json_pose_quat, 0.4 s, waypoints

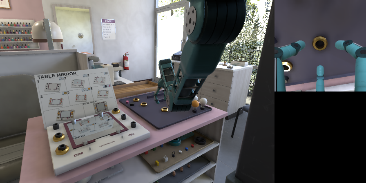R 524 -244 72, 0 -1 -100, -73 69 0, 75, tips 0 -46 152, 40 23 153, -40 23 152. Base. Camera -177 359 427, 82 -48 -30, -51 -86 -2
{"arm": {"position": [0.524, -0.244, 0.072], "rotation": [0.003, 0.396, -0.918, 0.002], "gripper": 0.075, "thumb": [0.000, -0.046, 0.152], "index": [0.040, 0.023, 0.153], "middle": [-0.040, 0.023, 0.152]}, "base": [0.000, 0.000, 0.000]}

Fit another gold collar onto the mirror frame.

{"arm": {"position": [0.524, -0.244, 0.030], "gripper": 0.061, "thumb": [0.000, -0.038, 0.144], "index": [0.033, 0.019, 0.144], "middle": [-0.033, 0.019, 0.144]}}
